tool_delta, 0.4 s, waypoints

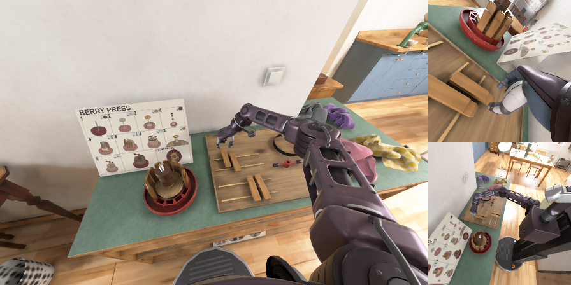R 49 518 452, 0 100 0, -99 0 -14, 22, tips 13 15 105, 13 64 105, 5 36 62, -8 34 55, -17 33 50. Base. Camera 1384, 0 74 68, 100 0 0

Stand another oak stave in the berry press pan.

R494503541500500491501t500500500i500500500m500500500r500500500l500500500 B500500500
